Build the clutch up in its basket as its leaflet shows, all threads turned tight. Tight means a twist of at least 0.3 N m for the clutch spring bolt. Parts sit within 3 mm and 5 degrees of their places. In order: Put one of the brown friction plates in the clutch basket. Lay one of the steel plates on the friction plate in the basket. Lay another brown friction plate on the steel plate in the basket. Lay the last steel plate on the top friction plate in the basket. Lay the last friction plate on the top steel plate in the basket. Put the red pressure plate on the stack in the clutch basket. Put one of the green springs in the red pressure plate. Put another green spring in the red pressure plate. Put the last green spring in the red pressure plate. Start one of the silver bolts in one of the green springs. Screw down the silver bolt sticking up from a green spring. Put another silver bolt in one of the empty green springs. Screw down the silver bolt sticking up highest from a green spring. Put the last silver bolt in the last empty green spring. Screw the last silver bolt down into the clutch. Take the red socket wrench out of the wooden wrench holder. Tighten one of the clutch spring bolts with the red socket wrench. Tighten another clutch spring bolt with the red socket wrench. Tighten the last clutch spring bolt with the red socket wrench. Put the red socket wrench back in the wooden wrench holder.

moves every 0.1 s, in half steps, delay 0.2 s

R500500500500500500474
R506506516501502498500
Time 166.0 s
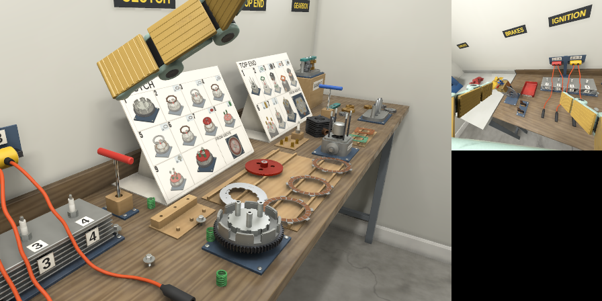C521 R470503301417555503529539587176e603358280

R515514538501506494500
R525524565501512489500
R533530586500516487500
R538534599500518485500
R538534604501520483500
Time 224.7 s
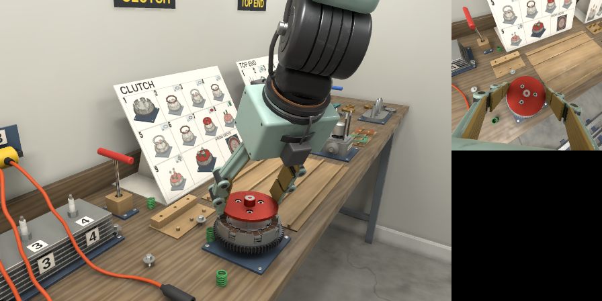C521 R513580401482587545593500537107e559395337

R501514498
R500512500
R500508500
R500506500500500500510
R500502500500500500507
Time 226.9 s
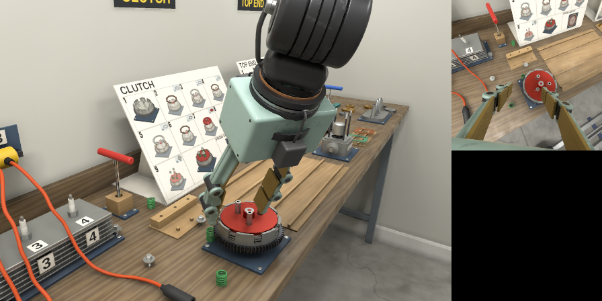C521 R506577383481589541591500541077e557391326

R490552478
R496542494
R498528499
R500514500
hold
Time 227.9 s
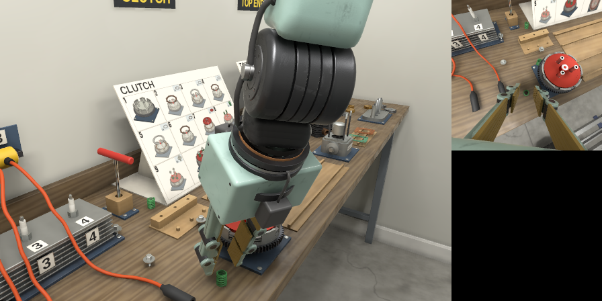C521 R500591372481591538589500545040e544400324

R499528502
R498522499
R498516499
R500512500
hold
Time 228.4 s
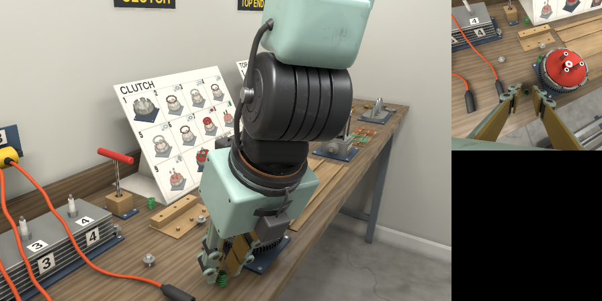C521 R500596372481591538589500545032e541404327

hold
hold
R500500500500500500478
hold
hold
hold
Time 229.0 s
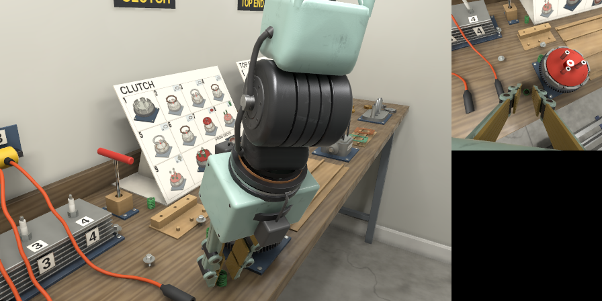C521 R501597372481591538589500545032e540406327

hold
hold
R500500500500500500492
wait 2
R500478500
R501452503
R509428513500502500500
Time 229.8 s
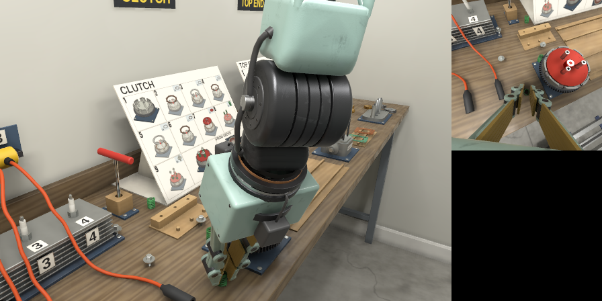C521 R501597372481591538589500545017e540406327

R517424530498506499500
R530432549498512499500
R537444563500516500500
R537456568501516498500
R534462560501514498500
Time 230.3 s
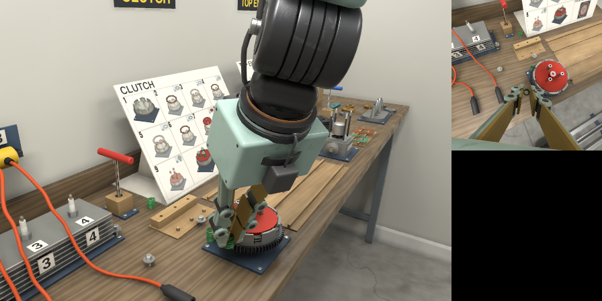C521 R504580378482591538591501541017e554393325

R526474548503512499500
R519488535503510499500
R510500520
R504510506
R500512500503500499500
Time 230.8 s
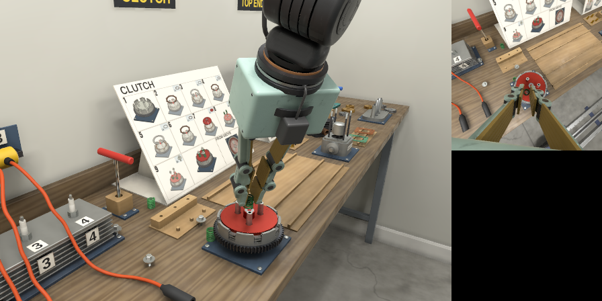C521 R512572393487591539595501530017e564388329

hold
R500502500
hold
hold
hold
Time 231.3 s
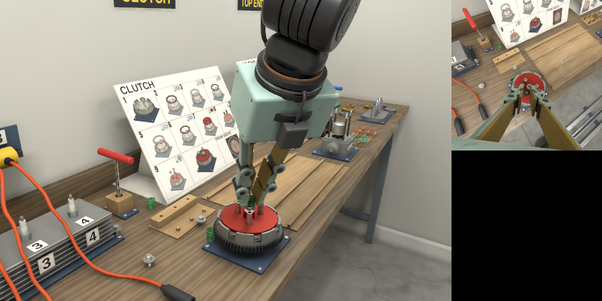C521 R513573393488591541596500529017e562389330

R500506500
R500512500
R500516500
R501516498
R498520499
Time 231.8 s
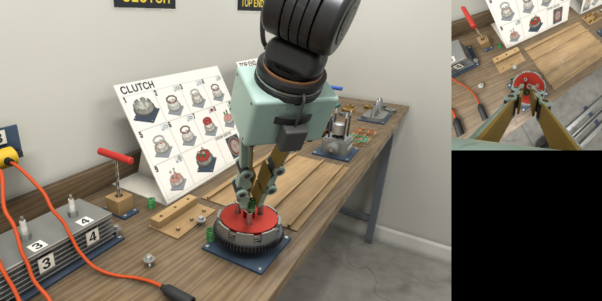C521 R513575393488591540596500529017e561390331

R498524499
R500522500
R500514500500500500510
R500506500500500500505
hold
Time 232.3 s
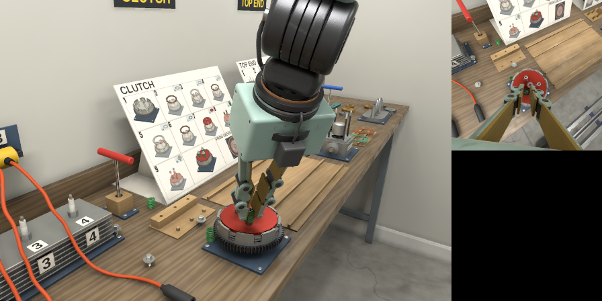C521 R513581393488591540596500529017e558394333

hold
R500498500500500500505
hold
R500500500
hold
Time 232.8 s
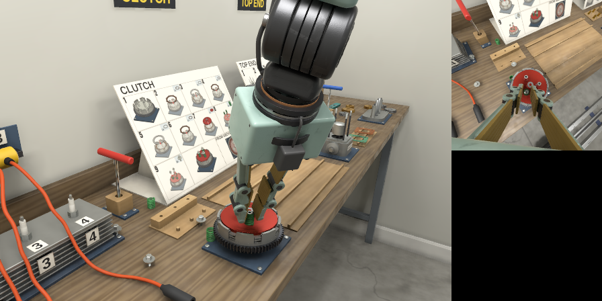C521 R513581393488591541596500529022e557394334

hold
hold
R500476500
R499454502500502500513
R492458507497506501500
R479480517496510500500
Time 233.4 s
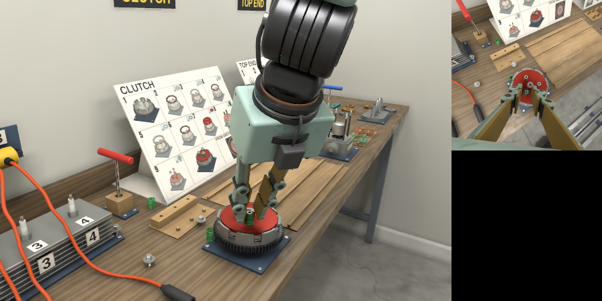C521 R513581393488591540596500529027e558393333

R472490522494510499500
R473494520493512501500
R468502525492514503500
R466506526492516503500
R462506529492518503500
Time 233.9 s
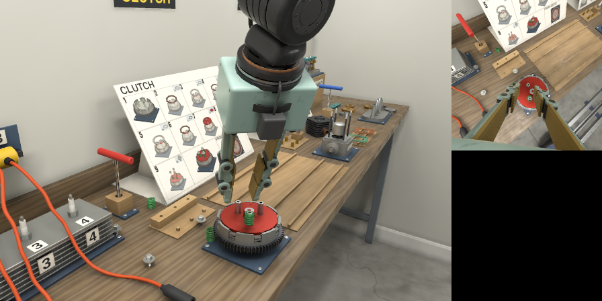C521 R508573397491592538598501521040e561391332

R456506533490520502500
R453508535490520502500
R447510542488524503500
R438510548487528505500
R431514554485530504500
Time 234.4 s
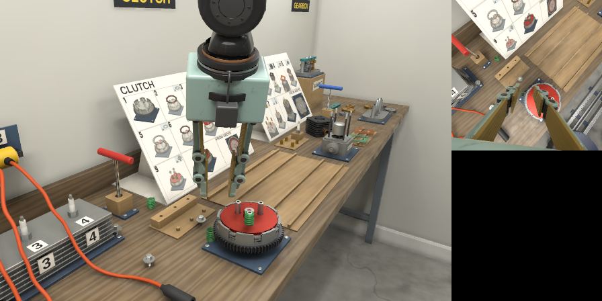C521 R497575405496595530600503503040e555398338

R432512552485530504500
R432512552487532505500
R432514552487532505500
R431514554486530507500
R433516555486530507500
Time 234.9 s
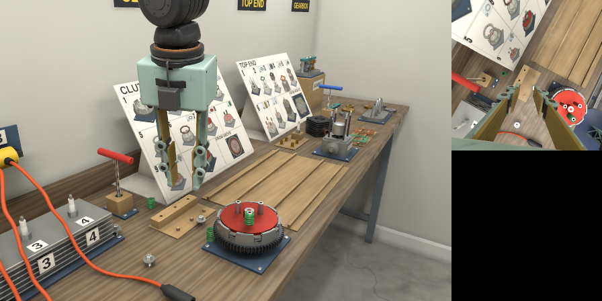C521 R479578419501599515596503474040e546415350

R439518551489528506500
R443526546490526507500
R463538531493518506500
R484546515
R496540503503502504500
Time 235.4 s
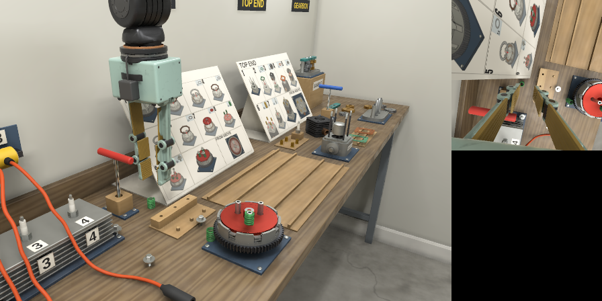C521 R461582432502600501586499448040e537439364

R502528501
R502514501
R502506501
hold
hold
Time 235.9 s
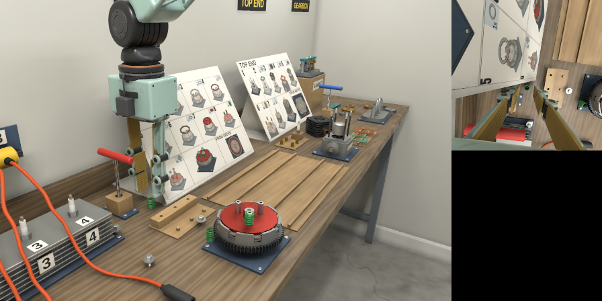C521 R459591434501600499584499445040e535446367

hold
R502512501500500500492
R501524503
R501528503
R500522500
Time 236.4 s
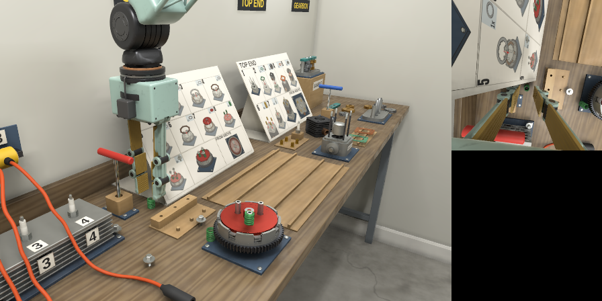C521 R459592434500600500584500445037e535446367

R500516500
R500512500
R500506500
hold
R500500500500500500478
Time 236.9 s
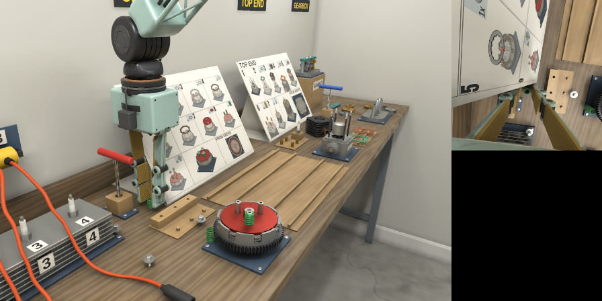C521 R459597434500600500584500445032e534450368

hold
R500500500
hold
hold
hold
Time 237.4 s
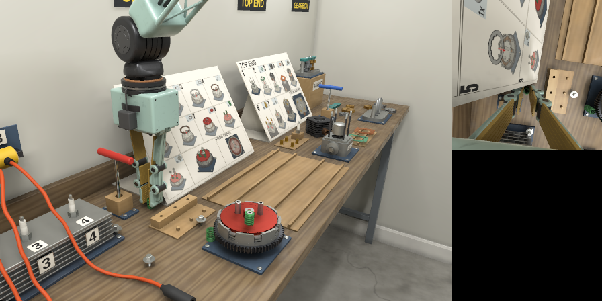C521 R459597434500600500584500445017e534450368

R500500500500500500492
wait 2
R500474500
R501444498
R509412495500498500500
R519404491500492500500
R552424474498480499500
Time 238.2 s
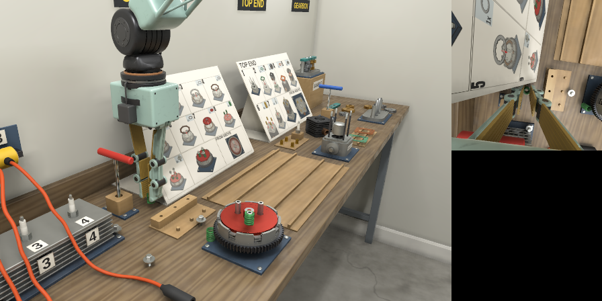C521 R459594434500600500584500445017e535446367

R579456458498470499500
R593480451499464497500
R599484449497464496500
R600488447496464494500
R600488447496462494500
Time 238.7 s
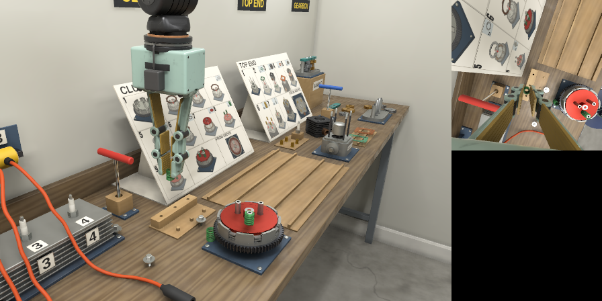C521 R475575426498600502593503464017e547422359

R600490447496462494500
R599490449495464496500
R593490453497466496500
R585490456497468496500
R571496462498472495500
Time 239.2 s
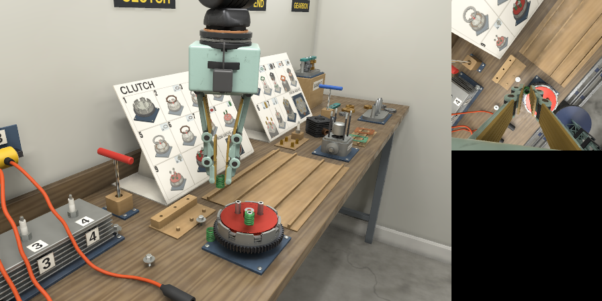C521 R502572412498600501600502498017e561403352

R553502472496478494500
R529512485
R511518496497496496500
R500516500
R499508502
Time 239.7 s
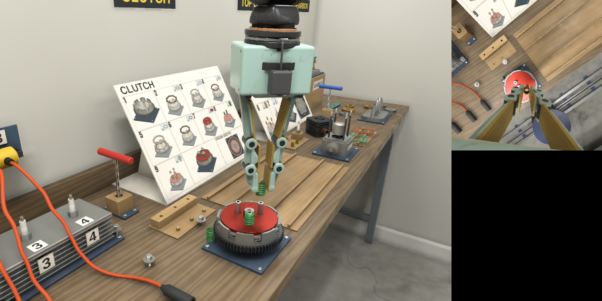C521 R518571403499600501598501520017e570395349

hold
hold
hold
R500504500
R500510500
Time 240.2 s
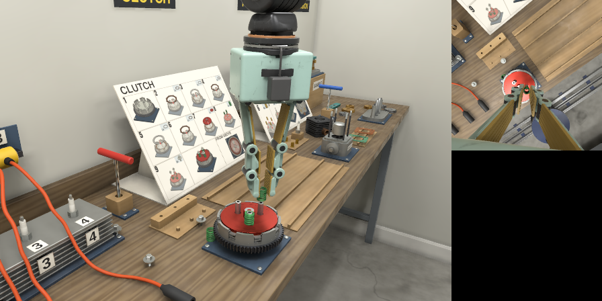C521 R518574403500600500598500521017e569397350

R499516502
R499516502
R500518500
R501520498
R500518500
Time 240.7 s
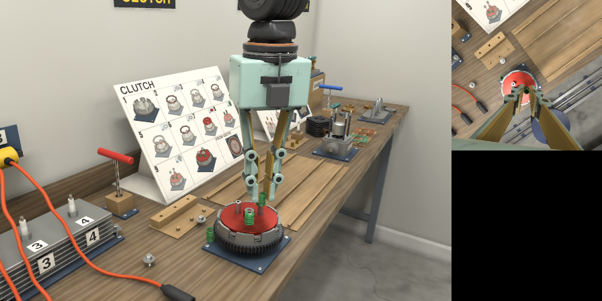C521 R518577404500600500598500521017e567398351

R500514500500500500510
R500506500500500500505
hold
hold
R500500500502500501505
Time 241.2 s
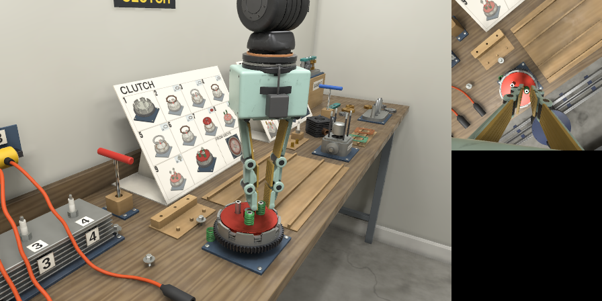C521 R518581404500600500598500521023e566401353

hold
R501500498500500500500
R500500500
hold
hold
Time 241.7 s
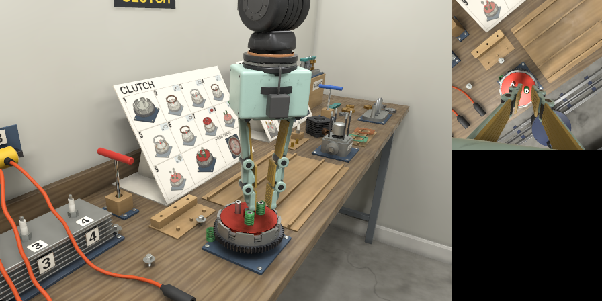C521 R518581403500600500598500521027e566400353

hold
R498478499500506500508
R494458499501514498500
R481466498502532496500
R470492499501552494500
R464506501502560492500
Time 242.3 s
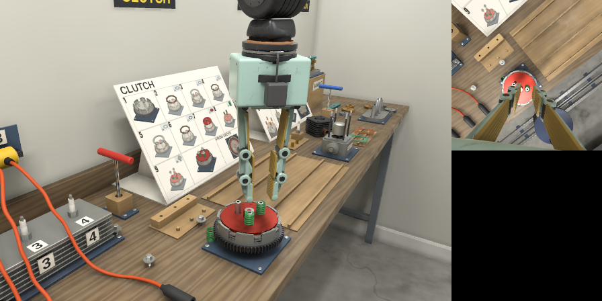C521 R518575403501600501599499513035e567398351

R465504499503562493500
R465504499503562493500
R465504499503560495500
R468504498504560495500
R468504498505562494500
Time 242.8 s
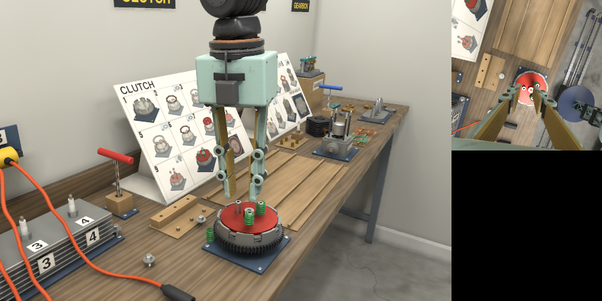C521 R508575403508600500590493457035e560402349

R466504497507560494500
R465504499510560493500
R467504500510560493500
R465504499510560493500
R468504498510560493500
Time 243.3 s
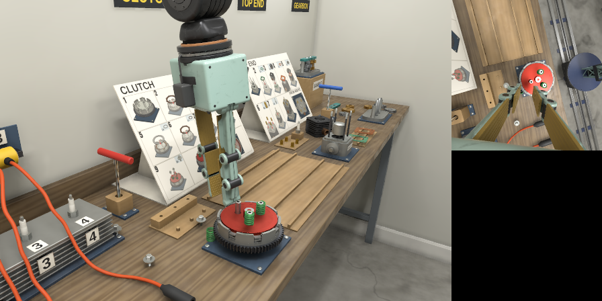C521 R499576403514599500551493414035e552408349

R468508498510560493500
R470520499509554495500
R474538499506544496500
R485550500504526497500
R496554500
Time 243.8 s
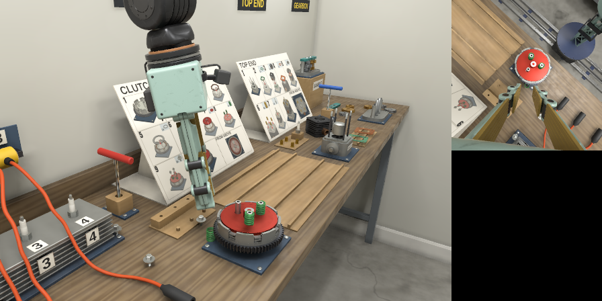C521 R490579402520598499499499400035e543417349

R500542500
R502528501
R502512501
R500504500
hold
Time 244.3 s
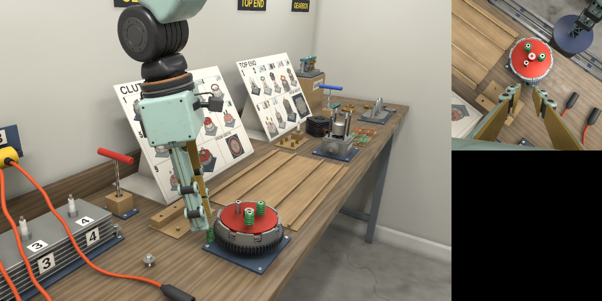C521 R489590402521598498492500400035e538425352

hold
hold
R500516500500500500492
R500528500
R504532500
R509524500
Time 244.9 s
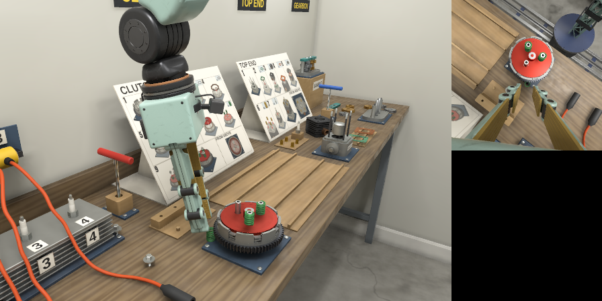C521 R489591402521598498492500400035e538426352

R509514500
R509506500
hold
R503500499
hold
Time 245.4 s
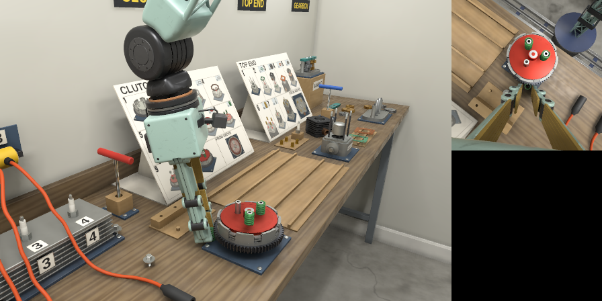C521 R491597402521598498492500400027e537428354

R500500500500500500483
hold
hold
hold
hold
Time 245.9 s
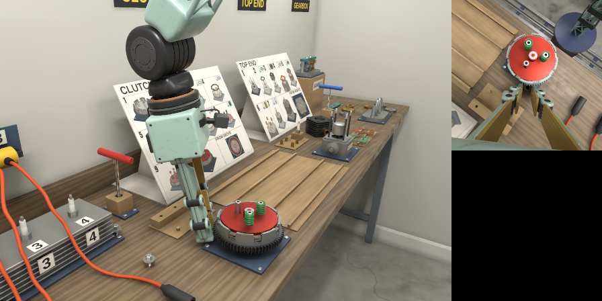C521 R491597402521598498492500400019e537428354

hold
R500500500500500500492
hold
hold
R490490502
R483476503
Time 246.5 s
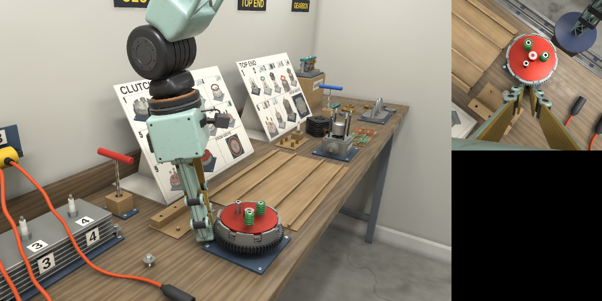C521 R491597402520598498492500400017e537428354

R481444502
R488408503
R509390504
R533404504501498498500
R531458505
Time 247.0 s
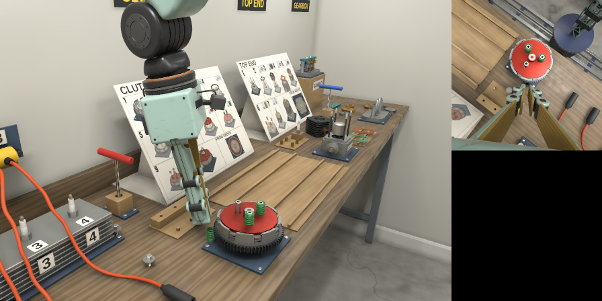C521 R490589403520598498492500400009e539424352

hold
hold
hold
hold
R500500500500500500500
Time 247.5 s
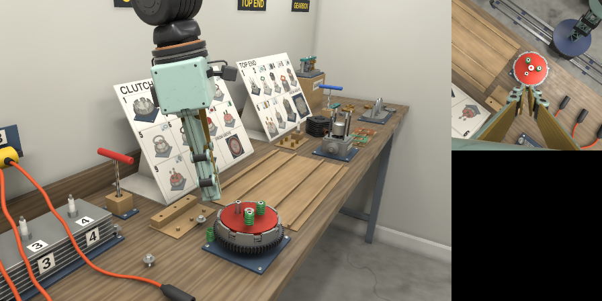C521 R494577403521598498493500400009e545415349

hold
R500500500500500500524
R496512500500500496500
R489526499500500491500
R483540499500500487500
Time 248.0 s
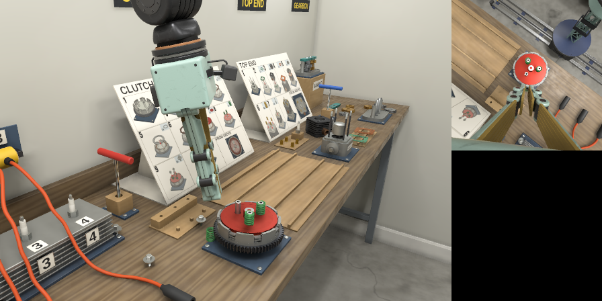C521 R494577403521598498493500400011e545415349

R481546498500502482500
R481546498500502482500
R484540497500500487500
R490528498500500491500
R496520500500500496500
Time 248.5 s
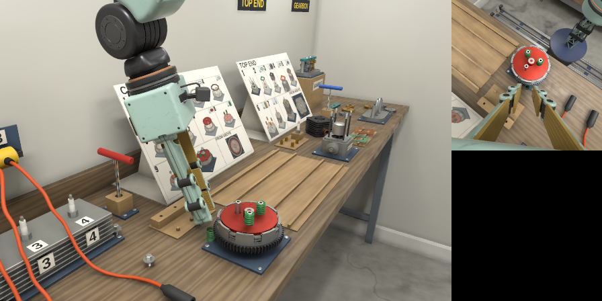C521 R490586403533594497492500400033e534429352

R497512501
R500504500
R500502500
hold
hold
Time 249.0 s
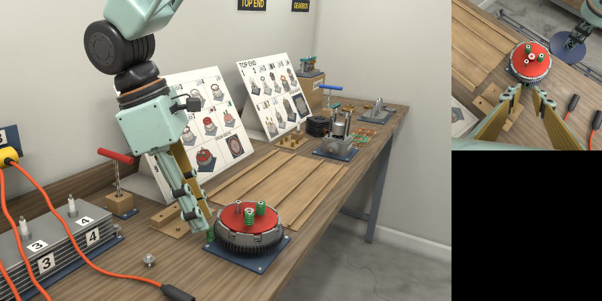C521 R488591403537593497492500400033e530436352

R500504500500500500494
R500516500
R500530500
R505530498
R510522498
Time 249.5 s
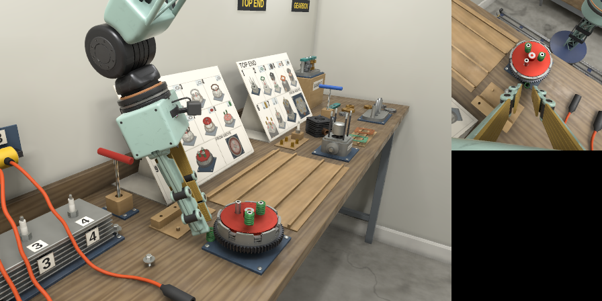C521 R489594403537593497492500400027e529437353

R513510500
R512506499
R507500499
hold
hold
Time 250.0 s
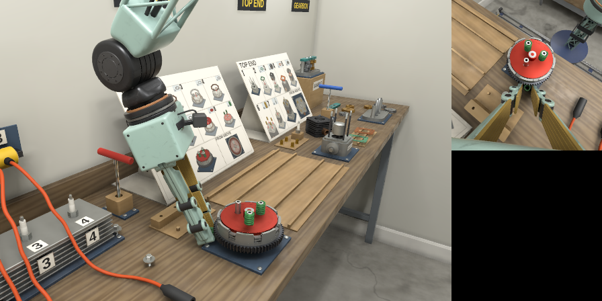C521 R491598402537593497492500400027e529439354

R500500500500500500473
hold
hold
hold
hold
hold
